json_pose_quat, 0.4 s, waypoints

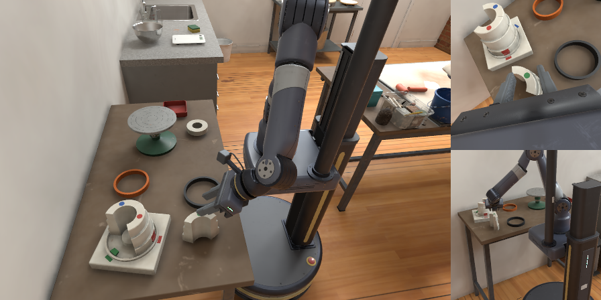R 344 321 144, 67 -24 -70, -33 -94 0, 42. Base. Camera 357 750 700, -11 -75 -65, -99 12 3
{"arm": {"position": [0.344, 0.321, 0.144], "rotation": [0.064, 0.909, -0.157, 0.380], "gripper": 0.042}, "base": [0.000, 0.000, 0.000]}

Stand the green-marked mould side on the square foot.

{"arm": {"position": [0.345, 0.321, 0.094]}}
